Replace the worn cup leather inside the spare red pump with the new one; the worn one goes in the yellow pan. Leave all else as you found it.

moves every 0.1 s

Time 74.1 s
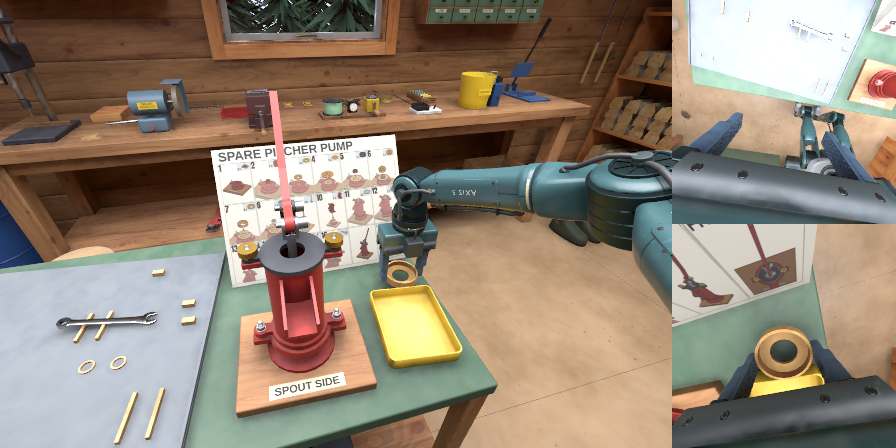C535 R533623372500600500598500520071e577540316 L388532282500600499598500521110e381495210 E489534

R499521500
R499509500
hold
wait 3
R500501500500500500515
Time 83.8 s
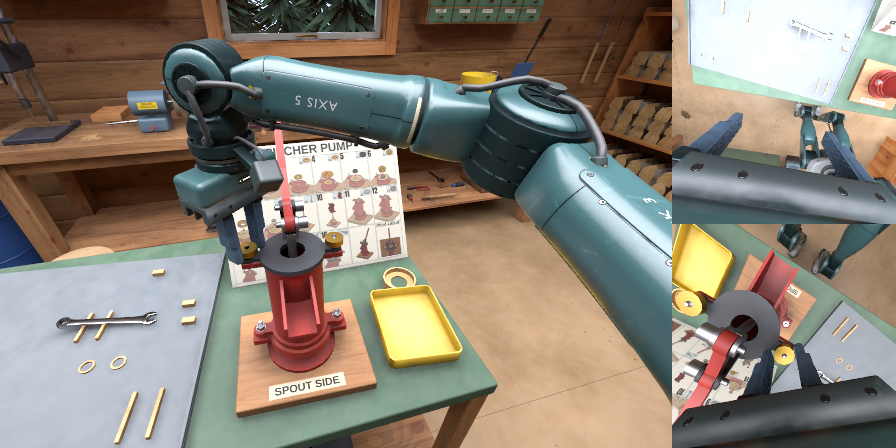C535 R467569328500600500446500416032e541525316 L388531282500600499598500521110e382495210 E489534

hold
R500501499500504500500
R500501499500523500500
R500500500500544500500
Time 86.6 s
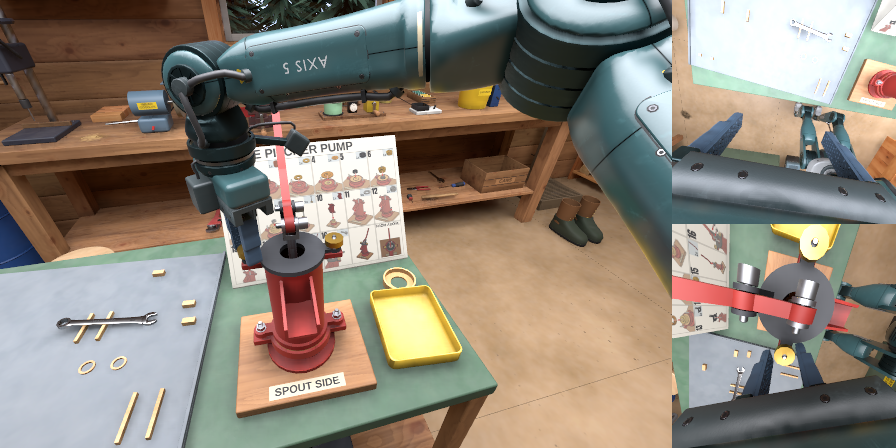C535 R467569328500600500554500416032e539503307 L388532282500600499598500521110e381495210 E489534

R500499500500533500500
R500500500500512500500
hold
R500500500
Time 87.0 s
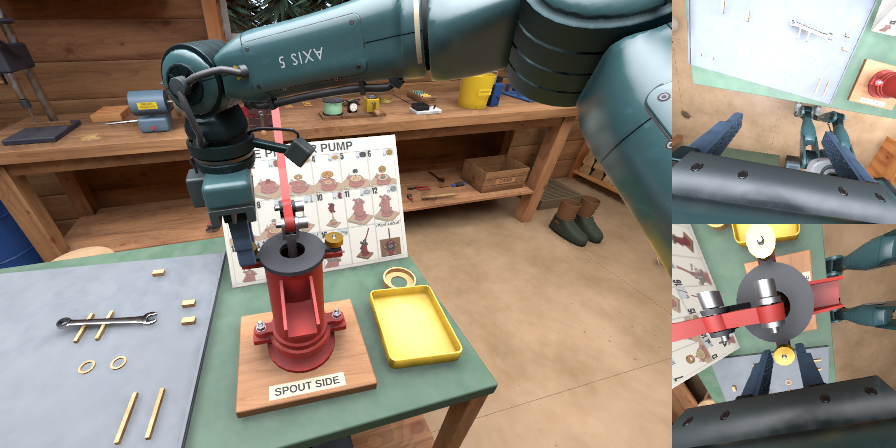C535 R467569328500600500527500404032e538500305 L388531282500600499598500521110e381495210 E489534

hold
hold
R500500500500500500489
hold
hold
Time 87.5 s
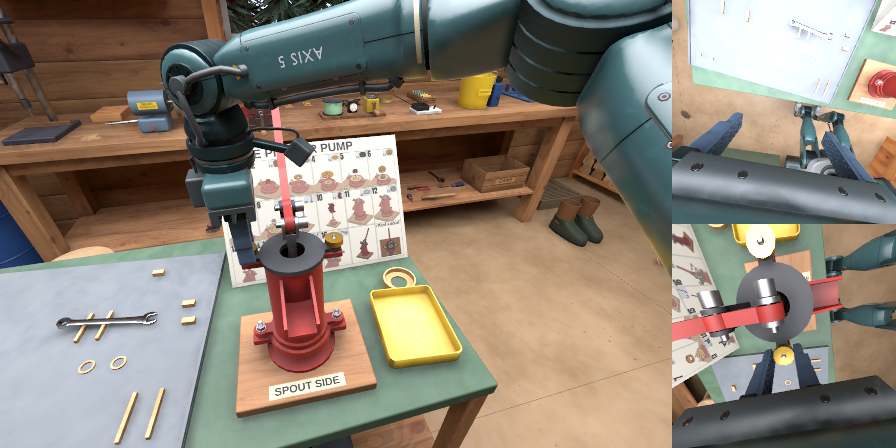C535 R467569328501600500527500404026e538501305 L388532282500600499598500521110e381495210 E489534

hold
R500500500500496500500
R500500500500477500500
R500500501499456500500
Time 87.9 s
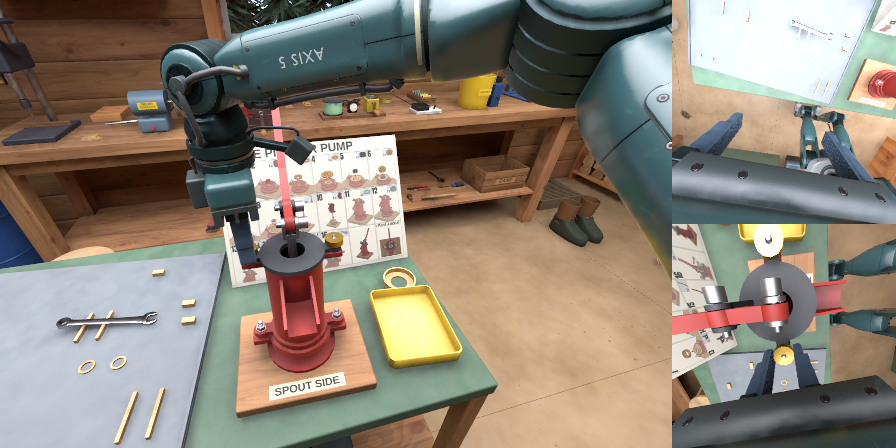C535 R467569328501600500540500408026e538501306 L388532282500600499598500521110e381495210 E489534

R500500501499446500500
R500500501499444500500
R500500501499443500500
R500500501499443500500
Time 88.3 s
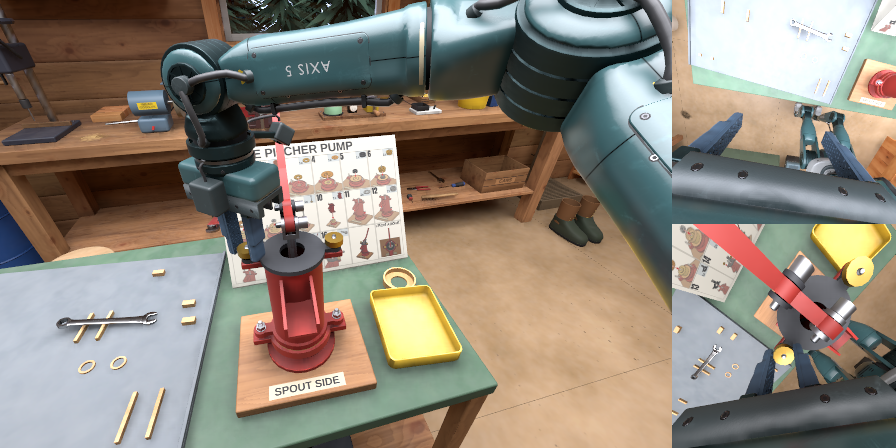C535 R467569328501600500594499467026e540507309 L388531282500600499598500521110e381495210 E489534

R499500501499444500500
R499500501500444500500
R499500501500443501500e502507504
R499500501499443500500
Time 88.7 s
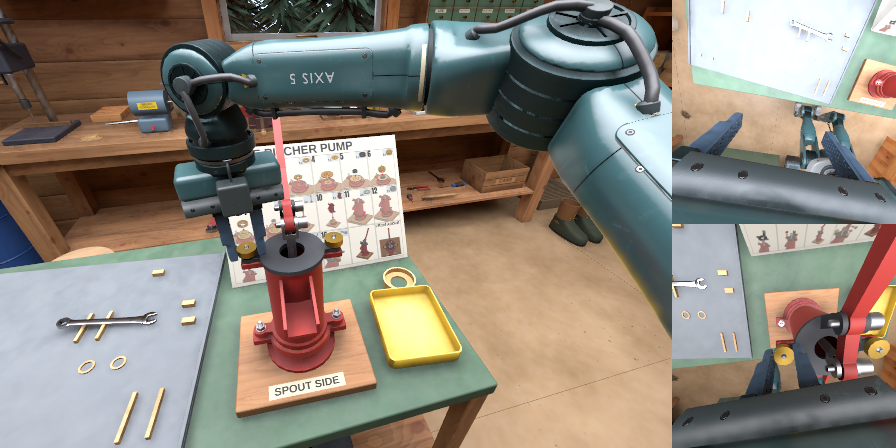C535 R467569328500600500588500547026e541511312 L388531282500600499598500521110e381495210 E489534

R499500501499443500500
R499500501499444500500
R499500501500444501500
R499499501499443501500
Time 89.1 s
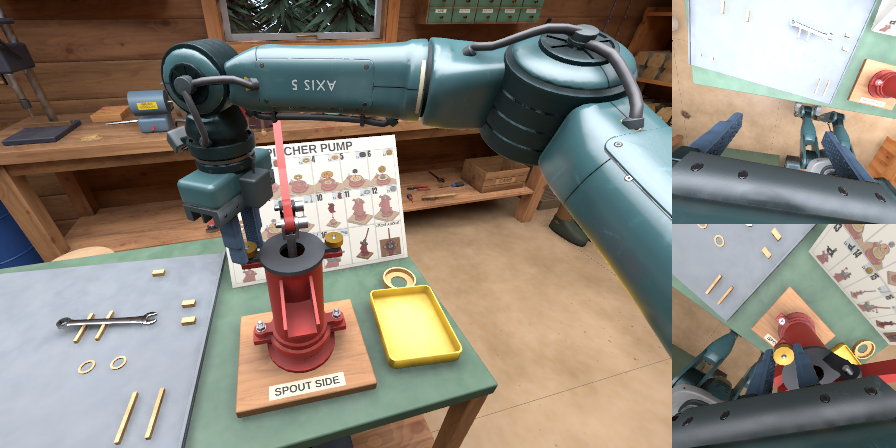C535 R468569328501600500524500597026e541515314 L388532282500600499598500521110e381495210 E489534

R499499501499443500500
R499499501499444500500
R499500501499444500500
R499499501499443500500e500504501
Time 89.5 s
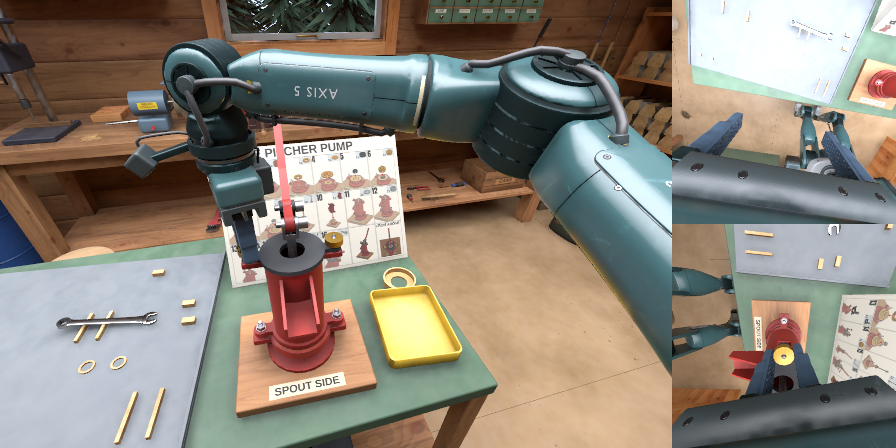C535 R467569328501600500444500583026e541519315 L388531282500600499598500521110e381495210 E489534

R499499501499443500500
R499499501499443500500
R499499501499444500500
R499499500500444500500
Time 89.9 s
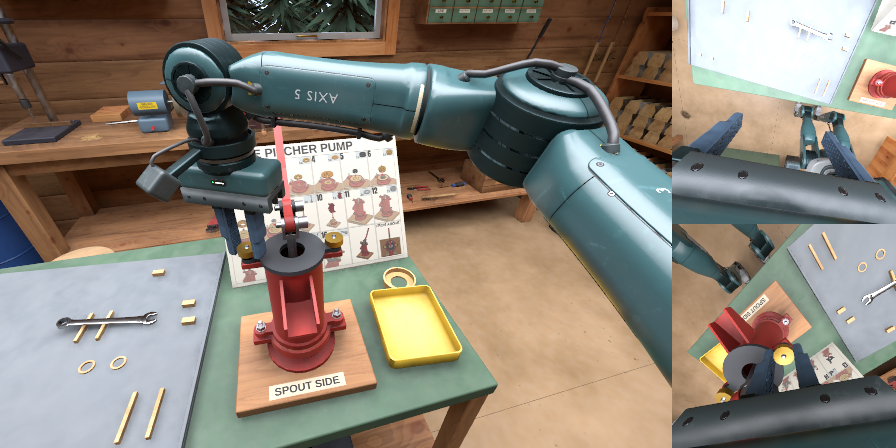C535 R467569328500600500403500524026e541522316 L388531282500600499598500521110e381495210 E489534

R499499500500443500500
R499499500499443500500
R499499500499443500500
R500499501500447500500
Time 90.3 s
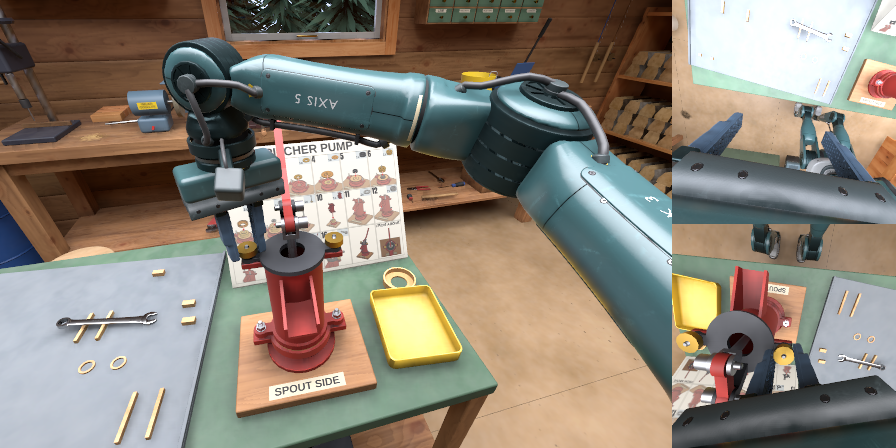C535 R467569328500600500423500436026e541525316 L388531282500600499598500521110e381495210 E489534

R500499501500466500500
hold
hold
hold
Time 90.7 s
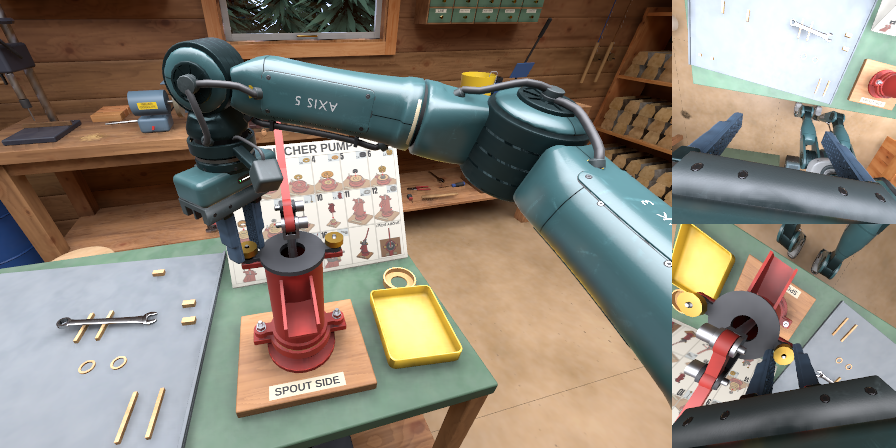C535 R467569328500600500446500416026e541526317 L388531282500600499598500521110e382495210 E489534

R500500501500500500510
R500500501500500500507
R500500500
hold
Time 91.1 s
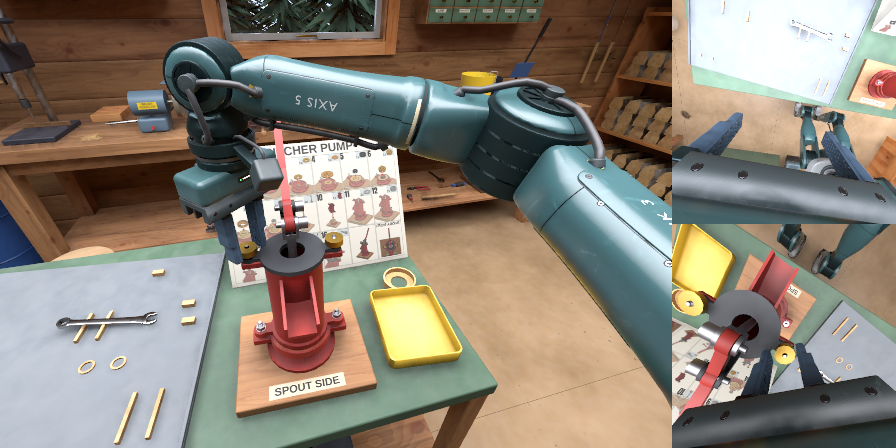C535 R467569328500600500446500416033e541525317 L388532282500600499598500521110e381495210 E489534

R500500499500513500500
R500500500501535500500e501492498
R500500500501551500500
R500500500501556500500
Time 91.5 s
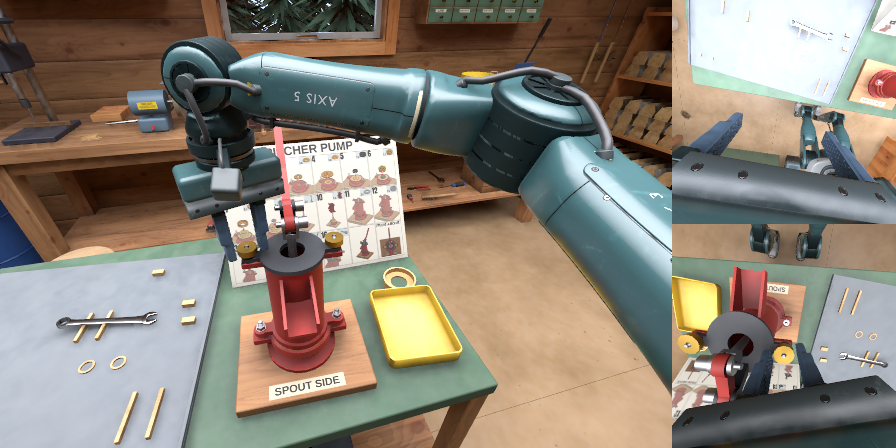C535 R467569328500600500410501456033e541523316 L388531282500600499598500521110e382495210 E489534

R500500500500557501500
R500500500500557501500
R500500500501556500500
R500500500501556500500
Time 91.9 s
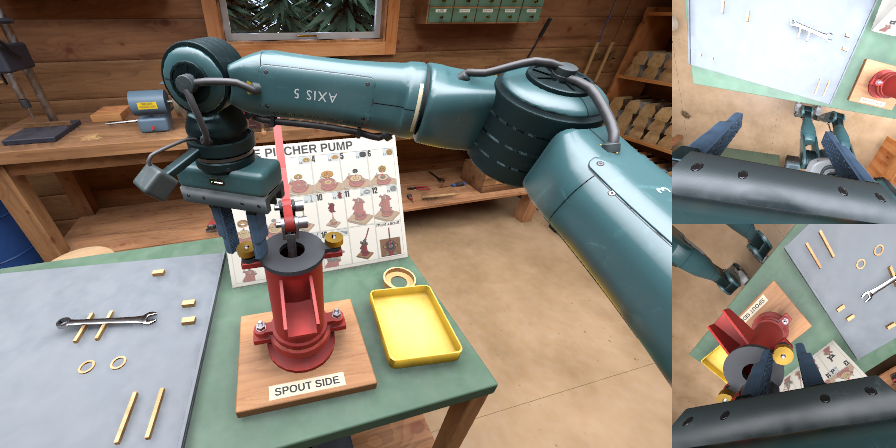C535 R467569328500600500407500537033e541521315 L388531282500600499598500521110e381495210 E489534

R500500500501557500500
R500500500500557501500
R500499500500556501500
R500500500501556500500e500488496
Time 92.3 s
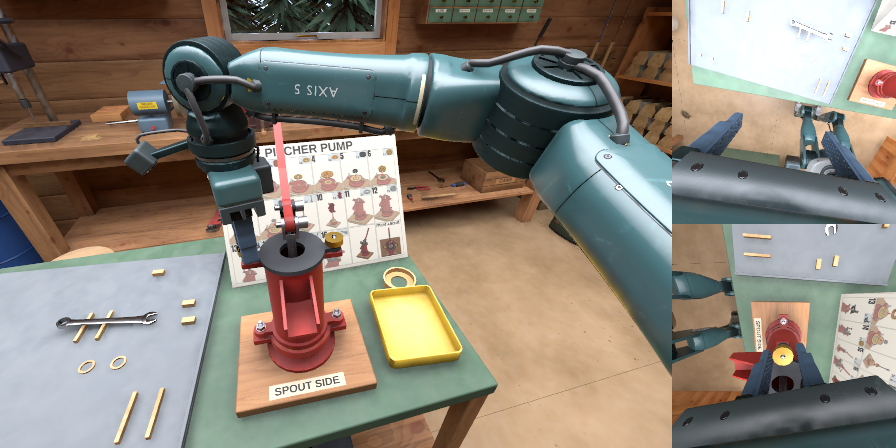C535 R467569328500600500455500589033e541519315 L388531282500600499598500521110e382495210 E489534

R500500500501557500500
R500500500501557500500
R500500500500557500500
R500500500501557500500
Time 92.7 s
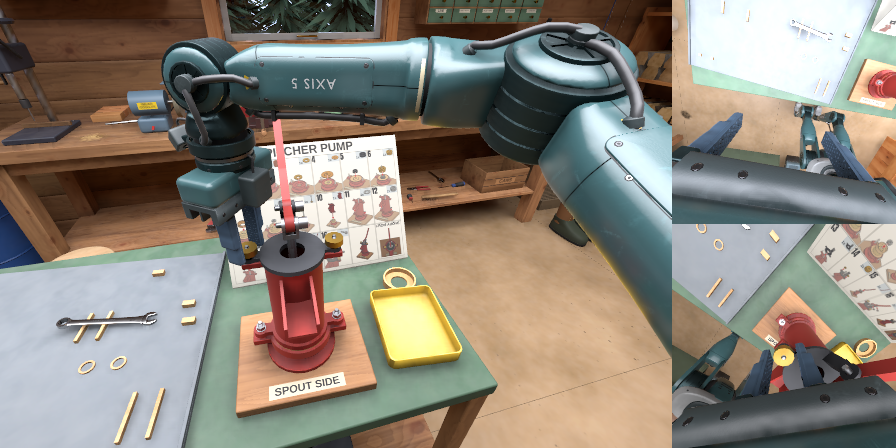C535 R467569328500600500546500589033e541514313 L388532282500600499598500521110e381495210 E489534

R500500500501556500500
R500499499501556501500
R500500500501557501500
R500500500500557500500
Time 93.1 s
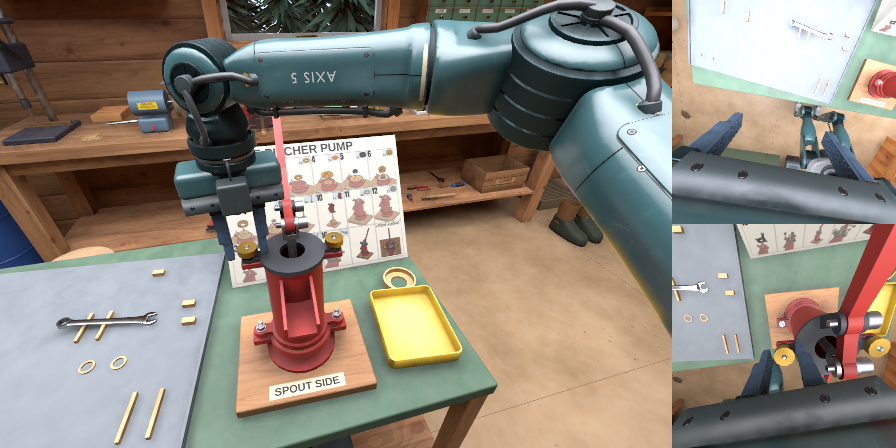C535 R467569328500600500597500525033e541511312 L388532282500600499598500521110e381495210 E489534

R500500500500557500500e497488493
R500500500501557500500
R500500500501556500500
R500500499500556500500
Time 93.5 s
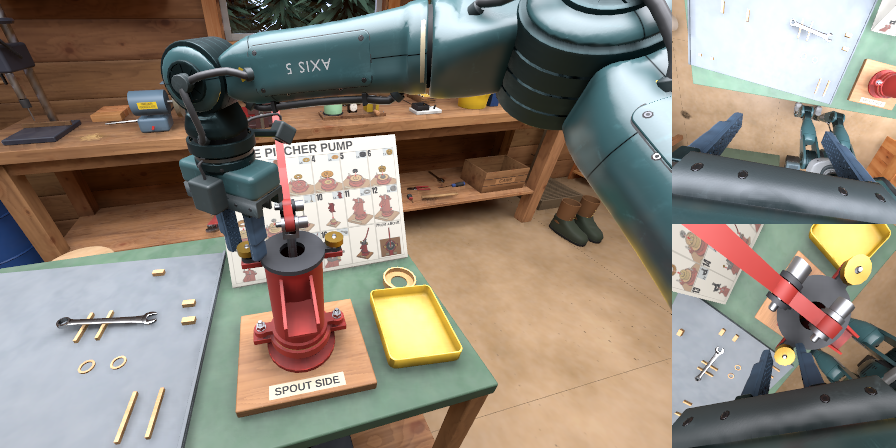C535 R467569328500600500584500445033e540506309 L388531282500600499598500521110e382495210 E489534

R500500500500557500500
R500500500501557500500
R500499500501544500500
R500500499500521500500
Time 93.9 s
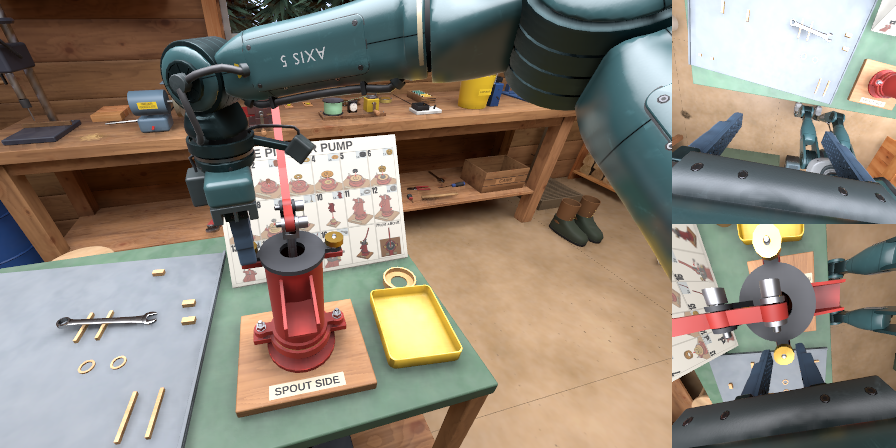C535 R467568328500600500528500404033e538501306 L388531282500600499598500521110e382495210 E489534

hold
hold
R500500500500500500500
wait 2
R500500500500500500488
hold
